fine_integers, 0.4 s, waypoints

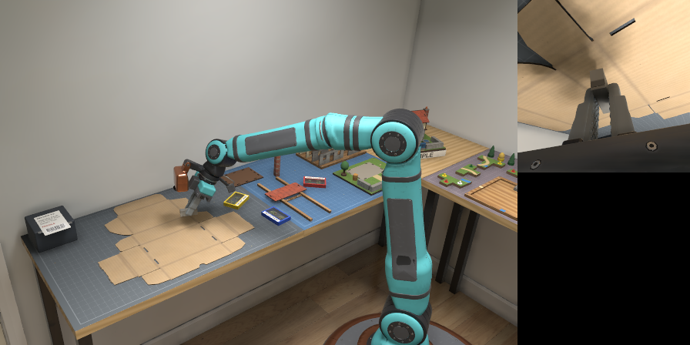R 669 398 59, 18 47 -86, -94 35 0, 13. Base. Camera -553 1078 942, 69 -55 -47, -61 -79 3
66873,39827,5918,-15230,22026,4150,1288,0,0,0

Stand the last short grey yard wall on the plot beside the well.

63820,22572,6174,-12126,23613,3226,709,-3,1,1
